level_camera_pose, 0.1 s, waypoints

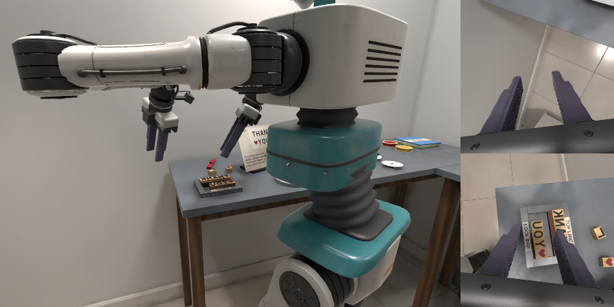R -20 228 787, -49 87 -3, -6 0 100, 52. L -246 227 773, -29 90 33, 63 44 -64, 46. Base. Camera 1174, 0 29 96, 100 1 0
R495557447451587497494500600052 L439557443471590533563544436046 B500500500

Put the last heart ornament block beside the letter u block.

R506542446454589503514503599052 L464559466481587545545548425046
